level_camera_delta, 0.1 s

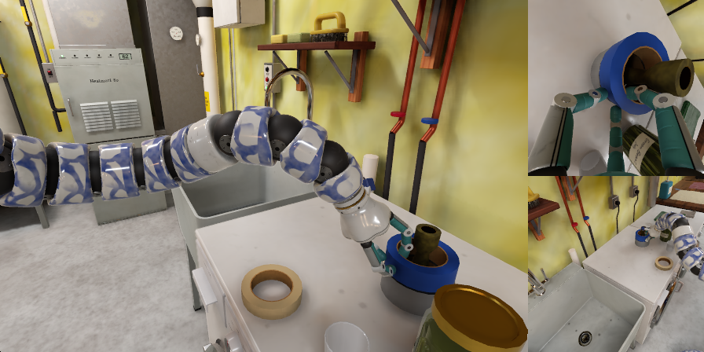R 236 366 444, 57 82 1, 44 -30 -85, 26, tips 0 -22 146, 20 10 146, -17 9 146. Camera 465, 0 40 92, 100 1 0

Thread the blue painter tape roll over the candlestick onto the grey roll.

R500500500500500500485t500501499i496498498m501500499
